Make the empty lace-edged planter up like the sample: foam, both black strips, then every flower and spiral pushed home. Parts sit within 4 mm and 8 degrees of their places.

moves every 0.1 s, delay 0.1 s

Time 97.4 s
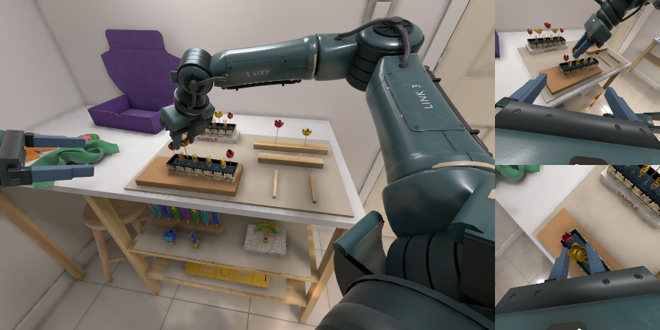C536 R458565365463587534568500574031e552511337 L422553330571539558563500423110e393576239 E465537

R500506500
R500508499
R500511499
R500508500
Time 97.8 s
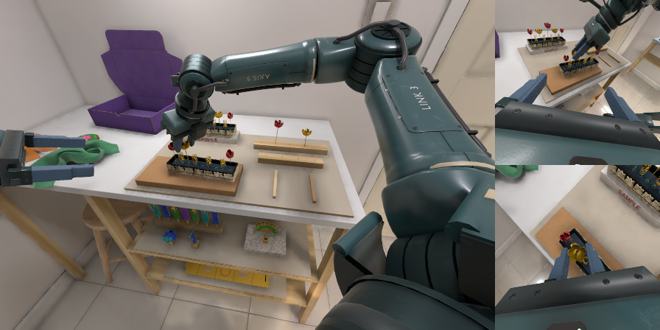C536 R458567365463586534567500574031e552512338 L422553331571539559563500423110e393576239 E465537

hold
hold
R500500500
R500499501
hold
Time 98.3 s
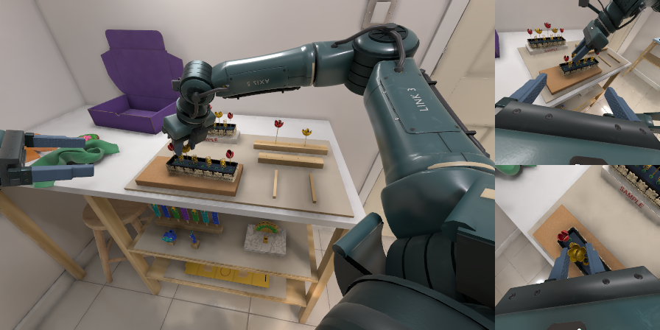C536 R458569365463586534567500574031e552513338 L422553330571539558563500423110e393576239 E465537

R500499500
hold
hold
hold
R500500500500500500513
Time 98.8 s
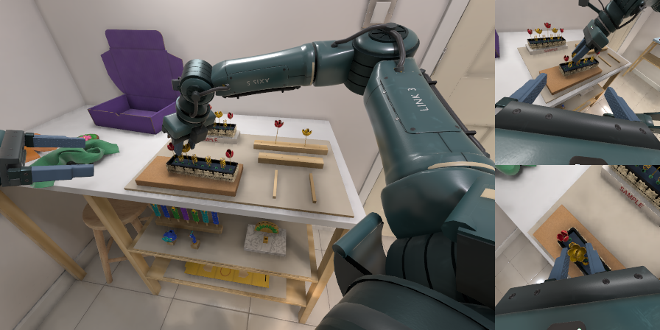C536 R458569365463587534567500574031e552513338 L422553330571539558563500423110e393576239 E465537

hold
hold
hold
R500498500
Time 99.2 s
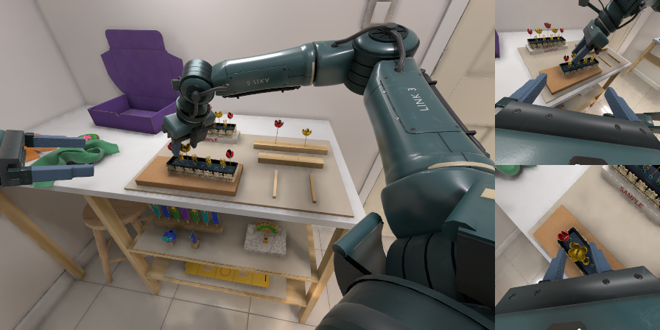C536 R458569365463587534567500574044e552513338 L422553330571539558563500423110e393576239 E465537

R500491501
R502483501
R510477504500501500500e509490495
R522477509500503500500
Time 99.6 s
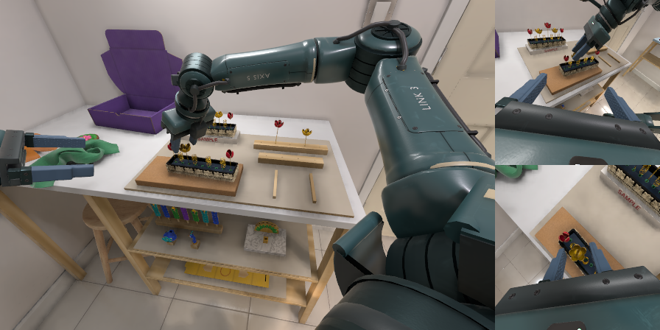C536 R458566365463587534568500574044e552512337 L422553330571539558563500423110e393576239 E465537

R539485515500504500500
R552497519499504499500
R558502521499505499500
R559503521500506499500
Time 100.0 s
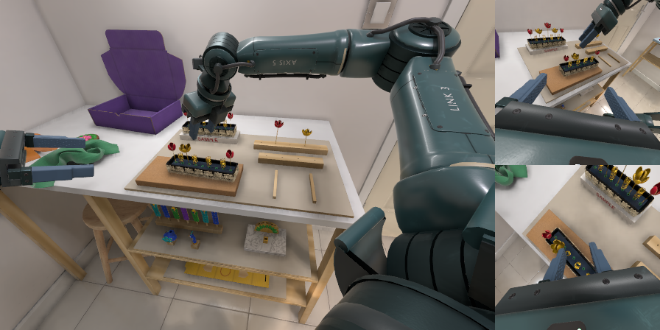C536 R473559371465587535571500570044e565512335 L422553330571539558563500423110e393576239 E465537

R558502521500506499500e542517486
R558502522499505499500e539517484
R558502521499505499500e536519483
R559502521500506499500e532521483
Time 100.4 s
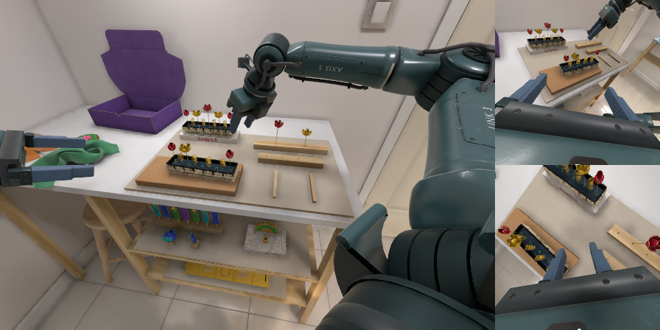C536 R495560378468587537576500565044e584520329 L422553330571539558563500423110e393576239 E465537

R558502522500506499500e528520483
R559502522500506499500
R559502522500505499500
R557502521499505499500
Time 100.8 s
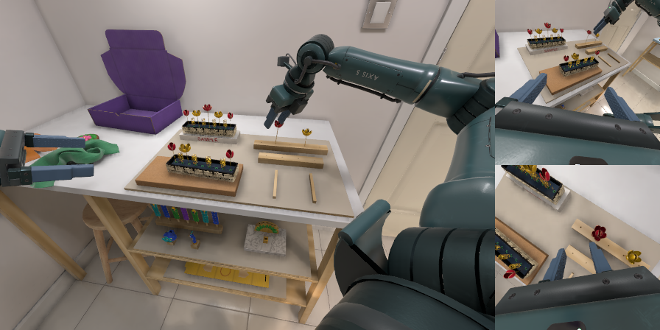C536 R524561388472588539581500558044e596529321 L422553330571539558563500423110e393576239 E465537

R551506519499505499500
R542511515500505499500
R527520510
R513526505
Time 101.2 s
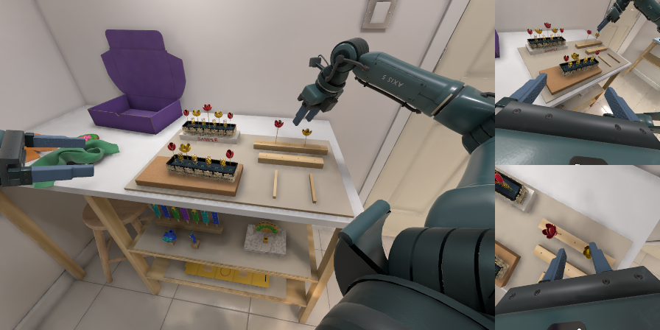C536 R544563395475588540585500553044e602536316 L422553330571539558563500423110e393576239 E465537

R505526501
R501519500
R500510500
hold
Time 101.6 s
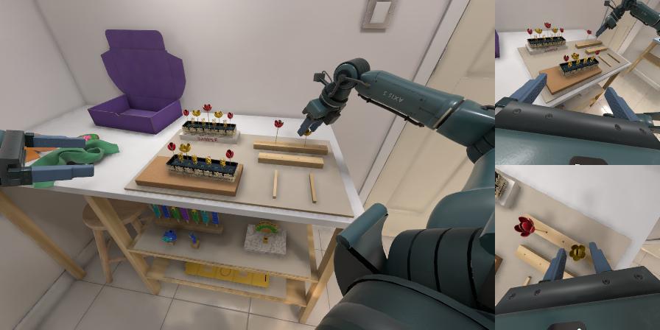C536 R549574397476588540586500551044e604539314 L422553330571539558563500423110e393576239 E465537

hold
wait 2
R499499500500500500497
hold
R500500500500500500497
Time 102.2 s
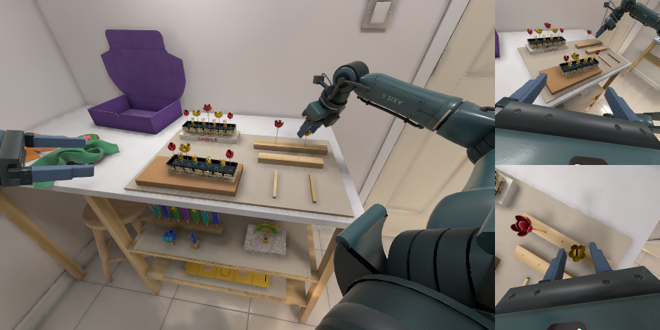C536 R549575397476588540586500551042e604539314 L422553330571539558563500423110e393576239 E465537

hold
R500500500500500500497
R500500500
R500500500500500500497
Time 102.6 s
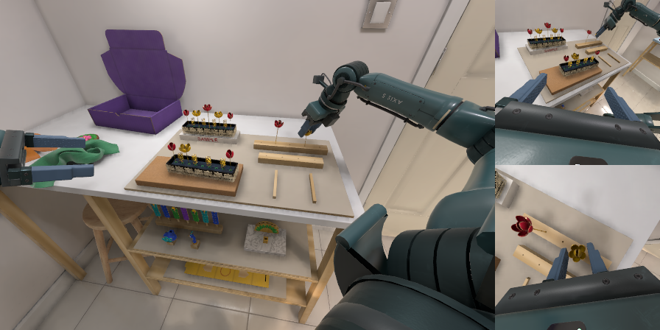C536 R549575397476588540586500551036e604539314 L422553330571539558563500423110e393576239 E465537

hold
R500500500500500500497
hold
R500500500500500500497
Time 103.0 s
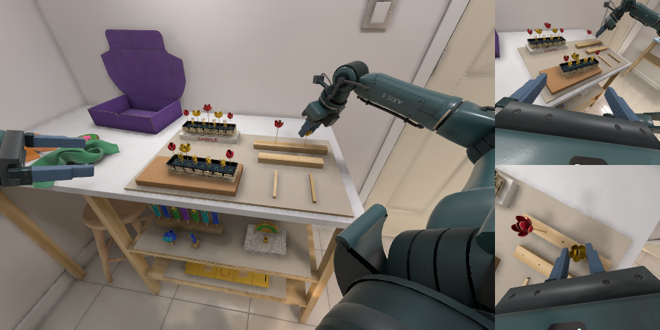C536 R549575397476588540586500551031e604539314 L422553330571539558563500423110e393576239 E465537

hold
R500495500
R500487500
R498478500
R496473498
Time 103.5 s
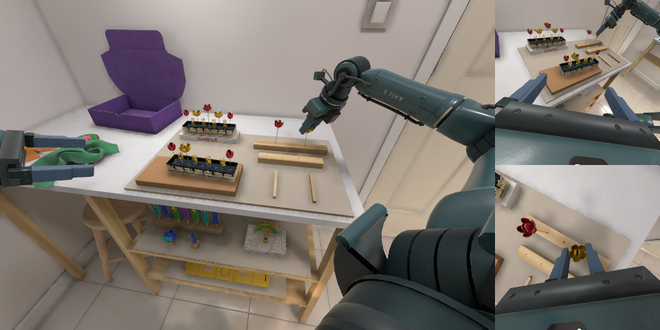C536 R549572397476588540586500551030e604539314 L422553330571539558563500423110e393576239 E465537

R489473494
R478476489500501500500
R465482482
R455488477500501500500e490483508
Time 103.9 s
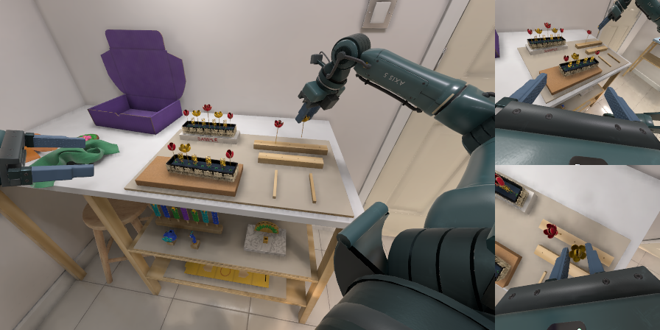C536 R542560394476588541586500551030e602535317 L422553330571539558563500423110e393576239 E465537

R449492473500502500500e486479511
R447492472
R446493471499501500500
R446492472499501501500
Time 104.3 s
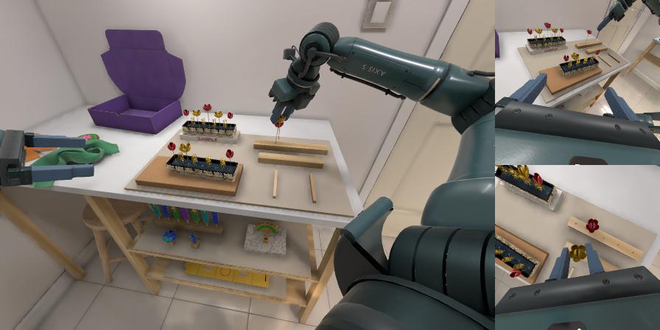C536 R520556382478588541587499549030e596527321 L422553330571539558563500423110e393576239 E465537

R447492472
R447492472500501500500e466472514
R447492472500501500500e461471513
R448492472500501500500e459472510
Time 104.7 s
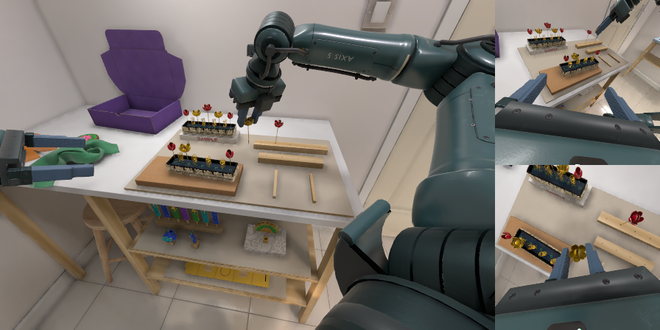C536 R498553371478588542588499547030e583517328 L422553330571539558563500423110e393576239 E465537

R455497475499501501500e461478508
R464505481500501501500
R477514488
R489522494500500500500
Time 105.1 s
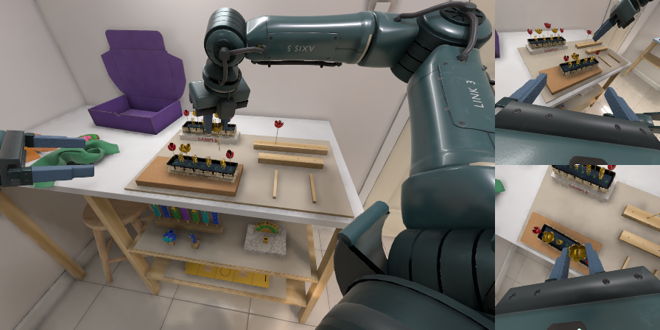C536 R480553361479588542589500546030e567507332 L423553331571539559563500423110e393576239 E465537

R496524498
R499521499
R500514500
hold
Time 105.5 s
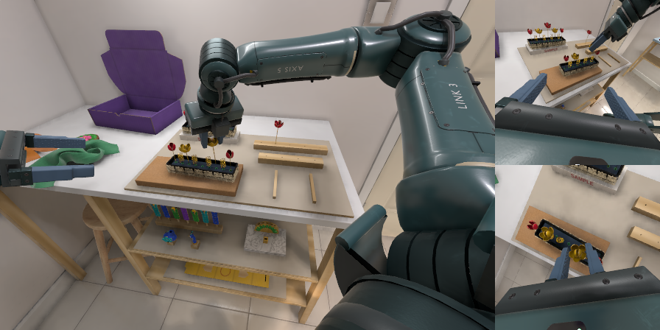C536 R478562360479588542589500546030e564509334 L422553330571539558563500423110e393576239 E465537

R501501500
hold
hold
hold
R500503500
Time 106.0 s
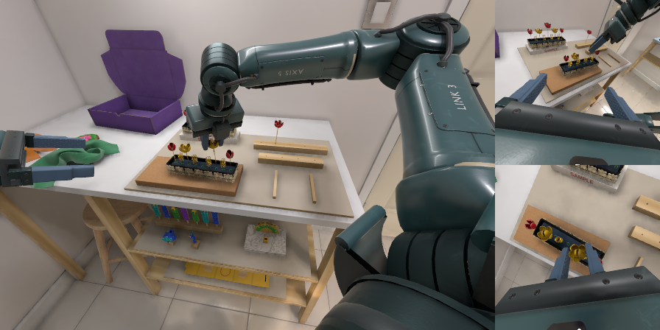C536 R478563360479588542589500546030e564510334 L422553330571539558563500423110e393576239 E465537

R500506499
R500507499
R499507500
R500507500
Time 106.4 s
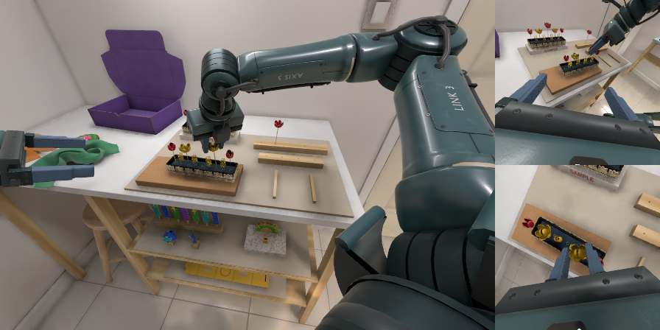C536 R478565360479588542589500546030e564511334 L422553330571539558563500423110e393576239 E465537

R500508500
R500509500
R500508500
R500505500
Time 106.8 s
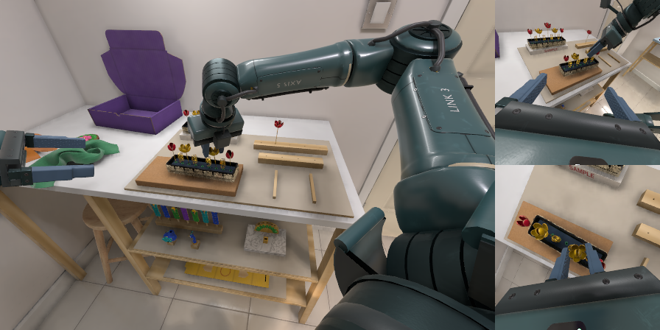C536 R478569360479588542589500546030e564512335 L422553330571539558563500423110e393576239 E465537

hold
R500501500
R500499500499500500500
hold
hold
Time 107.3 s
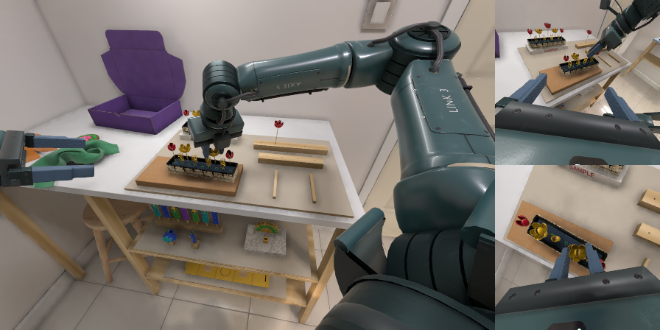C536 R478569360479588542589500546030e564512335 L422553330571539558563500423110e393576239 E465537

R500500500500500500514
hold
hold
hold
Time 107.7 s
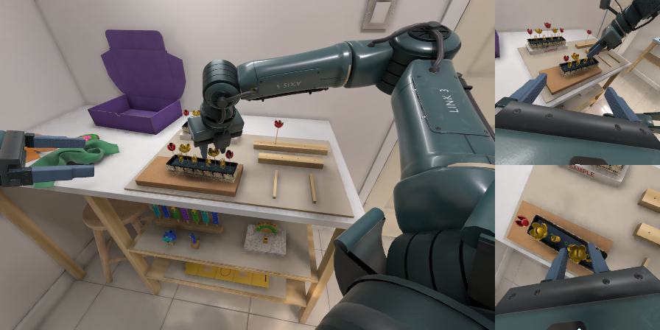C536 R478569360479588542589500546044e564512335 L422553330571539558563500423110e393576239 E465537

R500498500
R500490500e500493497
R502481502
R510476509
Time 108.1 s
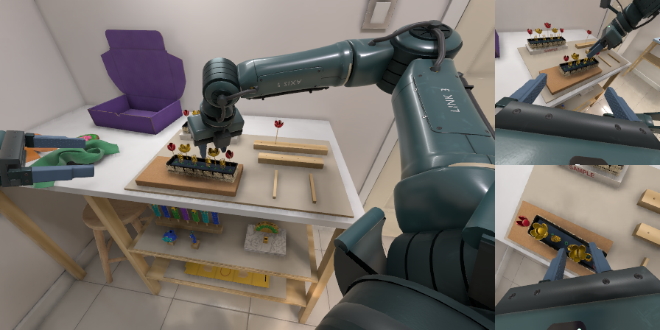C536 R478568360479588541589500546044e564511335 L422553330571539558563500423110e393576239 E465537

R521476519500501500500
R535484530501502500500
R545492538501503500500
R550497542500503500500e534517490
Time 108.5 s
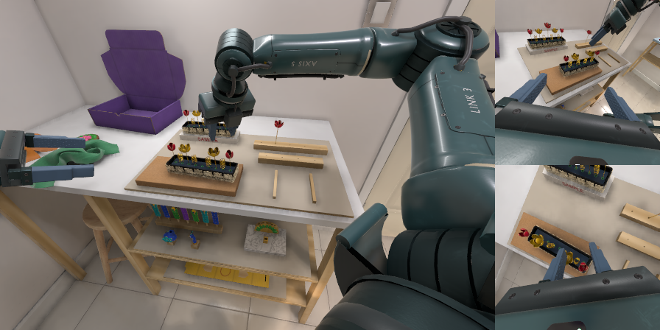C536 R484559366479588542589500545044e572512332 L422553330571539558563500423110e393576239 E465537

R550497543501503500500e530516489
R550497543e524516491
R550498542501502500500e520515492
R546501538501503500500e516512493
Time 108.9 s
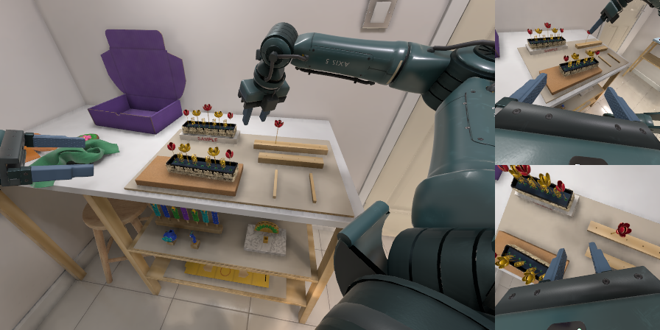C536 R508557386480588544591500541044e585519328 L422553330571539558563500423110e393576239 E465537

R540506534501503500500
R526517523
R514526512
R505526504
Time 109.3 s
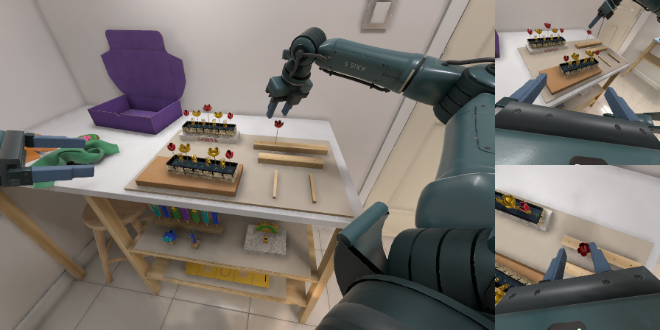C536 R525560399481588544592500539044e590524326 L422553330571539559563500423110e393576239 E465537

R501520500
R499511500
R500504500
hold
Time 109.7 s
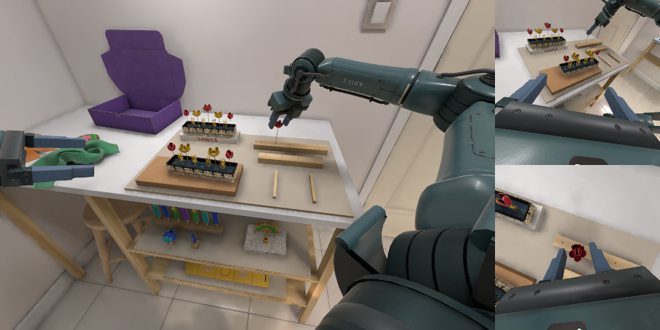C536 R526569400482587545592500538044e591527325 L422553330571539558563500423110e393576239 E465537

hold
hold
R500500500500500500497
hold
R500500500500500500497
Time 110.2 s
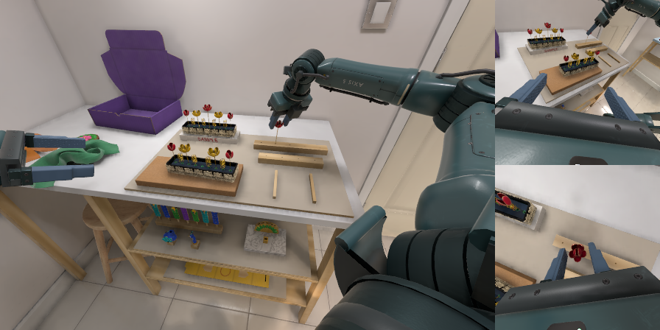C536 R526569400482587545592500538041e591527325 L422553330571539558563500423110e393576239 E465537

hold
R500500500500500500497
hold
R500500500500500500497
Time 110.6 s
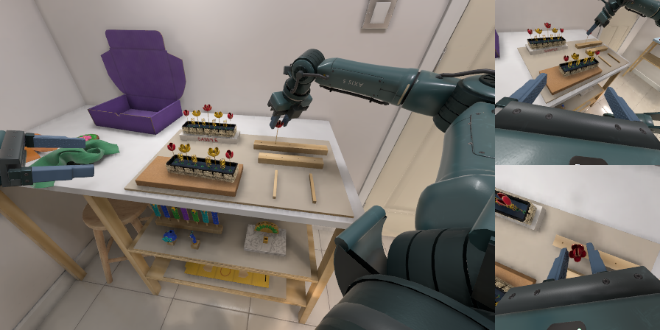C536 R526569400482587545592500538035e591527325 L422553330571539558563500423110e393576239 E465537

hold
R500500500500500500497
hold
R500500500500500500497
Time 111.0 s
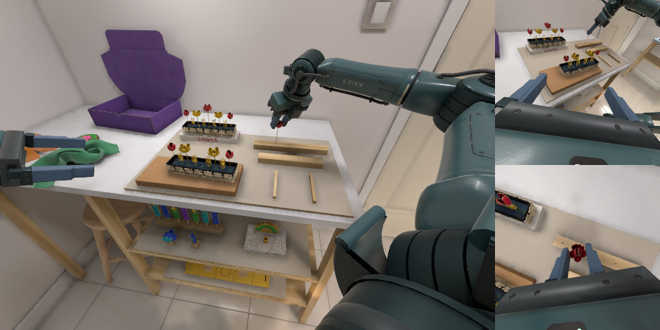C536 R526569400482587545592500538029e591527325 L422553330571539558563500423110e393576239 E465537

hold
R500499500
R500491500
R499482500
R497470499
R494470495
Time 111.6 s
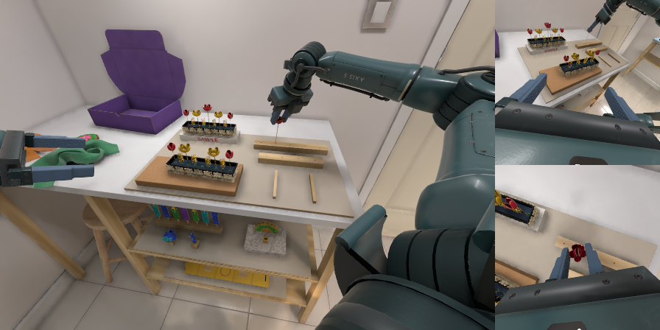C536 R526564400481587545592500538029e591527326 L422553331571539558563500423110e393576239 E465537

R484474489500501500500e492485502
R473479481
R461485473500501500500
R454489469499502500500
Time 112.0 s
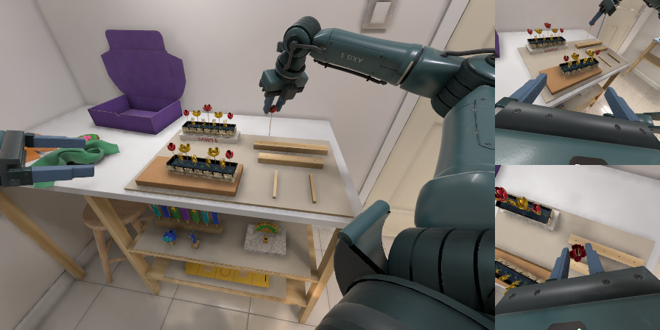C536 R517553394482587545593500538029e588521327 L422553331571539558563500423110e393576239 E465537

R451491466
R450491465500501500500e470477507
R451491465500501500500e466475506
R450490466500502500500e463475505
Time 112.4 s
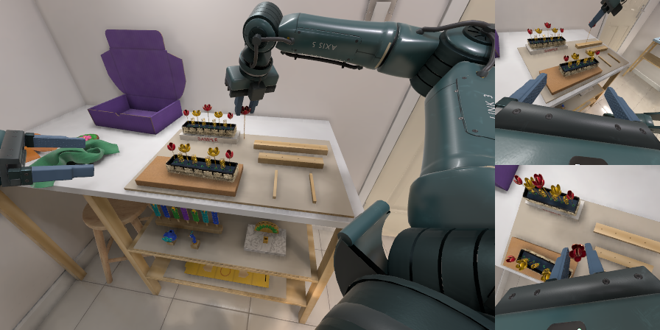C536 R496549380483587546594500535029e577513330 L422553330571539558563500423110e393576239 E465537

R451491466e460478504
R453492467500501500500e459480501
R461499473499501500500e465486500
R471507480
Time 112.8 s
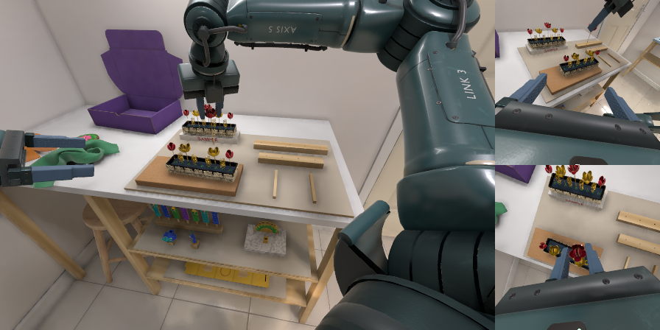C536 R478545367484587546594499533029e560503332 L423553331571539558563500423110e393576239 E465537

R484518488
R493524494500500501500
R498523498
R500518500
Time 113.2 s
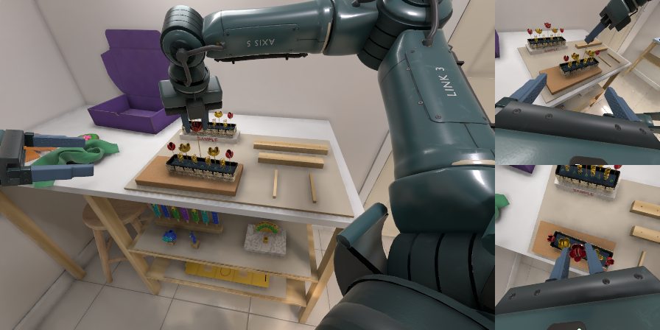C536 R469551361485588546595500533029e552502333 L422553330571539558563500423110e393576239 E465537

R500510500
hold
hold
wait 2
R500502501
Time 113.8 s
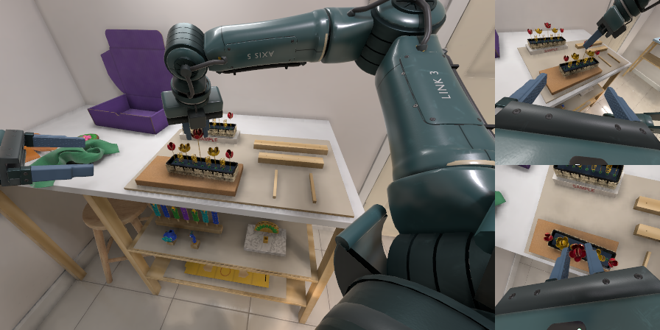C536 R469556361484588546595500533029e552504334 L422553330571539558563500423110e393576239 E465537

R500505502
R501507501
R501506500
R500505500
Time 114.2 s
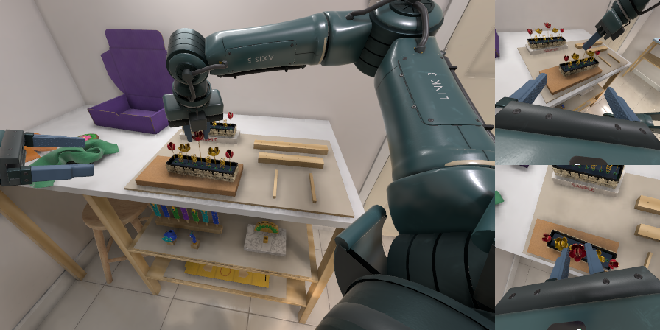C536 R469558362484588546595500533029e552505334 L422553330571539558563500423110e393576239 E465537

R500506500
R500507500
R500507500
R500507500
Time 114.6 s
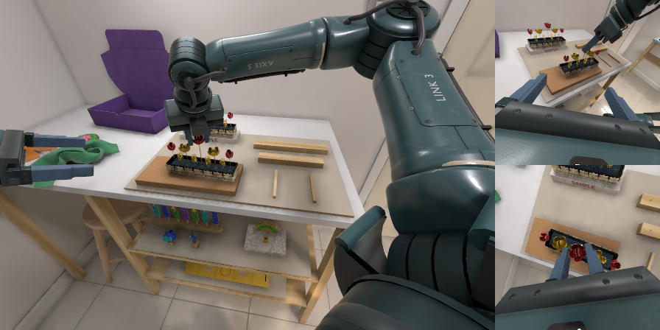C536 R469561362484588546595500533029e552506335 L422553330571539558563500423110e393576239 E465537

R500507500
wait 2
R500501500
R500500500
hold
R500500500
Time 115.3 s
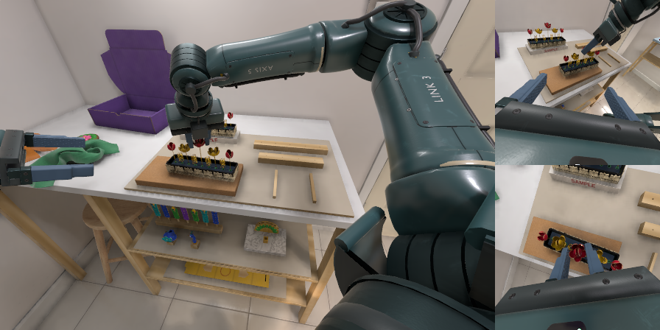C536 R469562362484587546595500533029e552507335 L422553330571539558563500423110e393576239 E465537

hold
hold
R500500500500500500515
hold
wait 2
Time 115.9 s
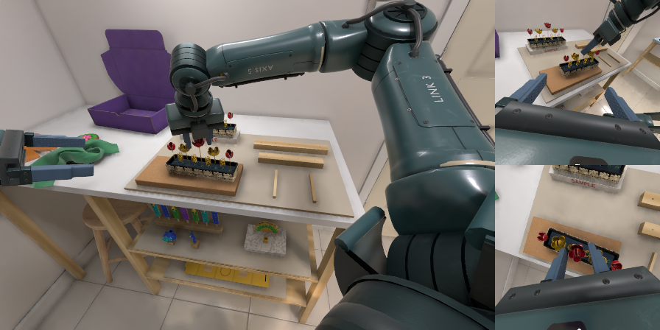C536 R469562362484587546595500533044e552507335 L422553330571539558563500423110e393576239 E465537

R500495500
R500487500
R503479499e504490495
R510473498
